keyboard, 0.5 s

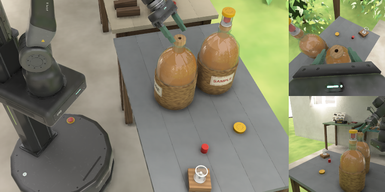R 127 815 999, 60 69 -40, -56 0 -83, 72. Camera 1171, 0 76 65, 100 0 0

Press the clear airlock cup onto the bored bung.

> d27 r11 s74 e8
